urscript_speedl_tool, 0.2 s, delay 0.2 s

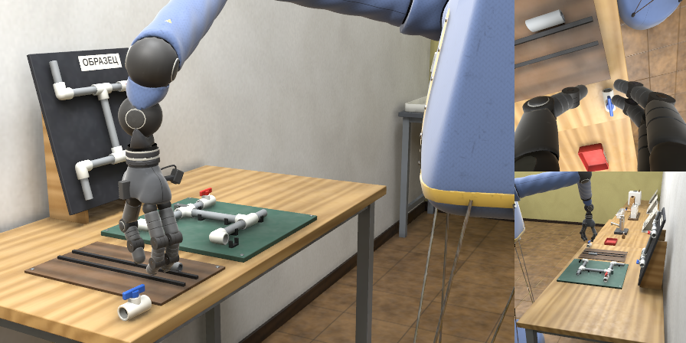R -205 431 1219, 1 100 1, 67 0 -74, 43, tips 0 -34 176, 15 32 178, -15 32 178. Base. Camera 514, 0 22 98, 100 1 0

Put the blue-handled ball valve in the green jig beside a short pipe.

speedl(in_tool([-0.088, 0.030, 0.028, 0.01, 0.00, -0.28]), a=5)
rq_move(182)
set_thumb([0.000, 0.000, 0.000])
set_index([0.000, 0.000, 0.000])
set_middle([0.000, 0.000, 0.000])
set_base([0.000, 0.000, 0.00])
